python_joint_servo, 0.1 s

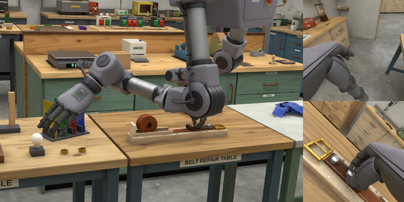R joints 15 16 55 22 -108 -170, 321 -410 58, 0 0 -100, -94 33 0, 17, tips 16 28 124, 22 61 126, 5 59 125, -12 43 56, -28 40 51. L joints -23 6 119 -38 -80 115, 328 412 248, 48 9 -87, 17 -98 0, 96, tips 15 12 123, 26 -105 124, 5 -106 125, -16 -106 122, -40 -102 103. Torso joints 723. Base. Camera -663 1326 682, 56 -79 -26, -80 -59 6
right.servo_j([0.269, 0.273, 0.964, 0.389, -1.892, -2.963])
right.gripper.move(0.017)
right.move_thumb(0.016, 0.028, 0.124)
right.move_index(0.022, 0.061, 0.126)
right.move_middle(0.005, 0.059, 0.125)
right.move_ring(-0.012, 0.043, 0.056)
right.move_little(-0.028, 0.040, 0.051)
left.servo_j([-0.408, 0.098, 2.076, -0.665, -1.390, 2.000])
left.gripper.move(0.096)
left.move_thumb(0.015, 0.012, 0.123)
left.move_index(0.026, -0.105, 0.124)
left.move_middle(0.005, -0.106, 0.125)
left.move_ring(-0.016, -0.106, 0.122)
left.move_little(-0.040, -0.102, 0.103)
torso.move(0.723)
base.move(0.000, 0.000, 0.000)

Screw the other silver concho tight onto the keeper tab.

right.servo_j([0.270, 0.273, 0.959, 0.388, -1.888, -2.964])
right.gripper.move(0.002)
right.move_thumb(0.017, 0.038, 0.122)
right.move_index(0.022, 0.056, 0.123)
right.move_middle(0.005, 0.054, 0.123)
